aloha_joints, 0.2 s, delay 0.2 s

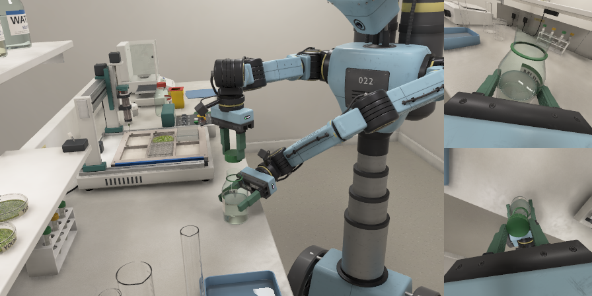R joints 92 12 -73 47 79 -104 -139, 599 -144 1055, 0 1 -100, -14 -99 -1, 45. L joints 84 -19 -131 59 -164 61 122, 606 -150 910, 95 -15 -26, -16 -99 -1, 69. Torso joints 281. Camera 1368 499 1459, -70 -62 -36, -65 76 -5
[1.468, -0.335, -2.278, 1.024, -2.864, 1.070, 2.129, 0.63, 1.598, 0.216, -1.269, 0.818, 1.381, -1.808, -2.423, 0.41, 0.281]

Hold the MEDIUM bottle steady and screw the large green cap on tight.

[1.470, -0.336, -2.277, 1.025, -2.864, 1.072, 2.128, 0.54, 1.586, 0.218, -1.270, 0.829, 1.377, -1.799, -2.420, 0.32, 0.282]
